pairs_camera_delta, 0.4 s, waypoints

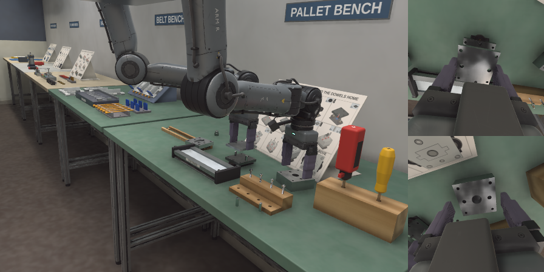R 275 95 945, -4 96 29, 34 29 -89, 94. L 128 23 1083, -4 96 28, 59 25 -77, 71. Base. Camera 408, 4 -96 -29

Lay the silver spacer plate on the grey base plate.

R: position x=+1 y=+0 z=-1 rotation rx=+0.0 ry=+0.0 rz=-0.1 | L: position x=+0 y=+3 z=-1 grip=-10 | base forward=+0 left=+0 turn_left=+0.0
